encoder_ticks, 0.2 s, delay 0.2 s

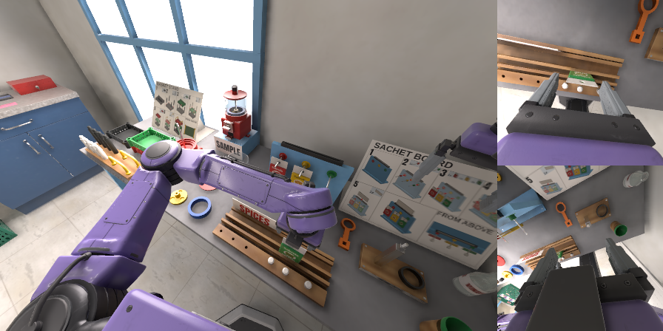R joints 156 52 48 97 82 126 -164, 451 -300 345, 0 0 -100, -46 -89 0, 94. L joints 95 17 95 119 48 113 50, 356 -38 150, 21 -5 -98, -24 -97 0, 77. Torso joints 692. Base. Camera 129 25 608, 69 22 -69, 30 -95 0
3819,2640,2594,3150,2982,3485,187,94,3133,2247,3126,3402,2595,3335,2619,77,692,0,0,2048

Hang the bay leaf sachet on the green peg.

3819,2640,2594,3149,2982,3485,187,94,3111,2236,3107,3405,2575,3318,2636,77,692,0,0,2048
